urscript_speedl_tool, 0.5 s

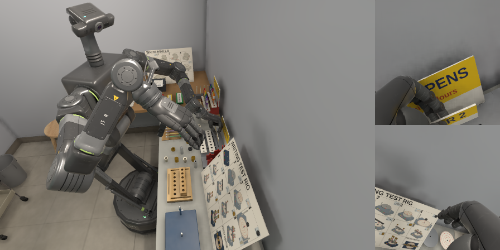R -40 403 397, 0 100 0, 97 0 -25, 96, tips 15 -12 123, 21 106 124, 4 106 125, -13 107 122, -28 104 102. L 144 841 855, 19 94 -28, -98 17 -9, 0, tips 15 -40 124, 24 -54 126, 6 -55 125, -10 -41 59, -21 -41 54. Base. Camera 928, -3 67 74, 100 4 0

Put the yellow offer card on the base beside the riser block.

speedl(in_tool([0.001, -0.001, 0.000, 0.00, 0.00, 0.00]), a=5) # right
rq_move(0) # right
set_thumb([0.000, 0.000, 0.000]) # right
set_index([0.000, 0.000, 0.000]) # right
set_middle([0.000, 0.000, 0.000]) # right
set_ring([0.000, 0.000, 0.000]) # right
set_little([0.000, 0.000, 0.000]) # right
speedl(in_tool([0.091, 0.076, -0.035, -0.12, 0.05, -0.03]), a=5) # left
rq_move(255) # left
set_thumb([0.000, 0.000, 0.000]) # left
set_index([0.000, 0.000, 0.000]) # left
set_middle([0.000, 0.000, 0.000]) # left
set_ring([0.000, 0.000, 0.000]) # left
set_little([0.000, 0.000, 0.000]) # left
set_base([0.000, 0.000, 0.000])
